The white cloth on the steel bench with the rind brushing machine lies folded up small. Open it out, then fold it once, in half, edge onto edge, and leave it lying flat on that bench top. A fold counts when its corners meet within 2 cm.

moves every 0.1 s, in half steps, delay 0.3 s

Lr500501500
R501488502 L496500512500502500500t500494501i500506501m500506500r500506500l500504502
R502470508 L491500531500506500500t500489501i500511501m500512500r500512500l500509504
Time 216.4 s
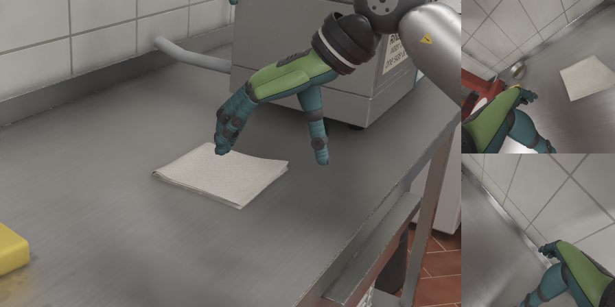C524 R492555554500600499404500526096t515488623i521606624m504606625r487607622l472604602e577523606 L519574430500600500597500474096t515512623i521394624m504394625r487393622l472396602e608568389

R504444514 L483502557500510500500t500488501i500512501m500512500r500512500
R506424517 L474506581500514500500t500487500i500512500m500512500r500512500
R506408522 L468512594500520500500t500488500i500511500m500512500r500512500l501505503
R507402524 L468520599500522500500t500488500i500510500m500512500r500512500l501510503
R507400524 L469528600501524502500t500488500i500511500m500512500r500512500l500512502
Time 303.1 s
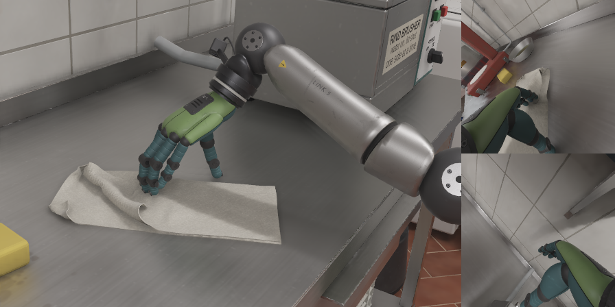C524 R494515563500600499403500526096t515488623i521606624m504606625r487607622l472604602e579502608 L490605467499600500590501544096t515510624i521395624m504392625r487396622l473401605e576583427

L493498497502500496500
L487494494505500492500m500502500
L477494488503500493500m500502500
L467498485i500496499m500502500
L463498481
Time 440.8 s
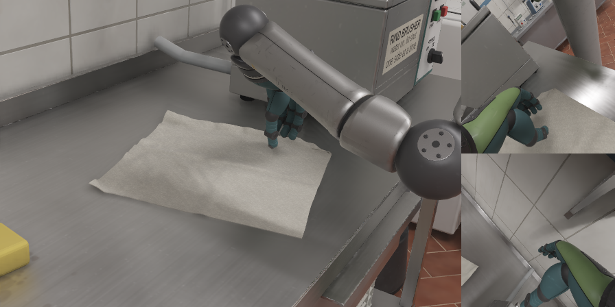C524 R494515563500600500403500526096t515488623i521606624m504606625r487607622l472604602e579501608 L530600498501600502435502424034t515477624i521429625m504429626r487428621l473426609e566573424

L522502513500530500500e477480509
L514502508500520500500e485486507
hold
hold
hold
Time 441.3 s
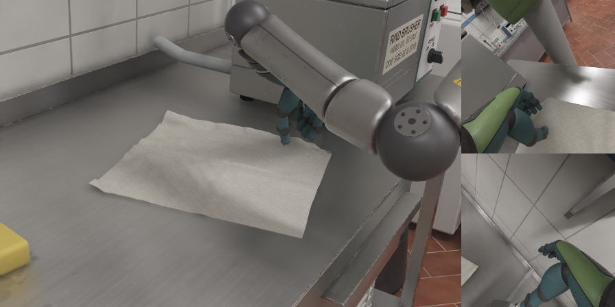C524 R494515563500600500403500526096t515488623i521606624m504606625r487607622l472604602e579501608 L537600501502600501413502450034t515477624i521429625m504429626r487428621l473426609e560568427

L511504487t500502500i500498500m500498500r500498500l500498500e504490479
L519508477e505482462
L515514479e506488468
L506520491
L502522499
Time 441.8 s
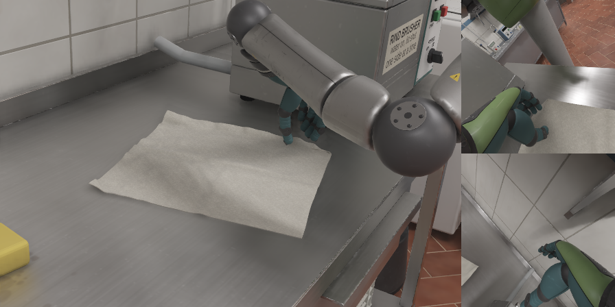C524 R494515563500600499403500526096t515488623i521606624m504606625r487607622l472604602e579501608 L538601501502600501412502453035t515478624i521428625m504428626r487427621l473425609e559567425

L500518500
L500512500
Lt500502500i500498500m500498500r500498500l500498500
L503504501t500504500i500497500m500497500l500497500
L505504501i500498500l500498500
